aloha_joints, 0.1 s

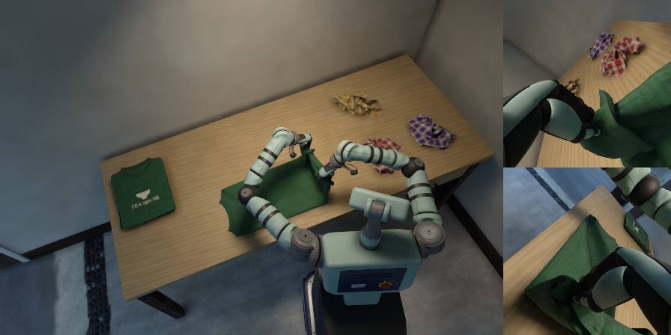R joints 98 29 -54 95 125 -93 11, 434 96 969, 2 -8 -100, -22 97 -8, 0, tips 12 28 105, 17 39 104, 6 40 105. L joints 81 63 -46 87 125 -73 -4, 617 160 969, 6 -17 -98, -46 87 -18, 2, tips 11 -28 105, 18 -42 105, 4 -43 107. Torso joints 152. Base. Camera -316 315 2394, 51 7 -86, -2 -100 -9
[1.420, 1.105, -0.806, 1.516, 2.184, -1.267, -0.072, 0.02, 0.011, -0.028, 0.105, 0.018, -0.042, 0.105, 0.004, -0.043, 0.107, 1.716, 0.499, -0.941, 1.660, 2.181, -1.618, 0.193, 0.00, 0.012, 0.028, 0.105, 0.017, 0.039, 0.104, 0.006, 0.040, 0.105, 0.152, 0.000, 0.000, 0.000]

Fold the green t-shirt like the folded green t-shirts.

[1.388, 1.188, -0.748, 1.550, 2.260, -1.277, -0.092, 0.00, 0.017, -0.063, 0.088, 0.015, -0.020, 0.093, 0.005, -0.030, 0.098, 1.805, 0.440, -0.955, 1.605, 2.192, -1.620, 0.251, 0.00, 0.017, 0.060, 0.089, 0.015, 0.021, 0.094, 0.004, 0.031, 0.100, 0.152, 0.000, 0.000, 0.001]
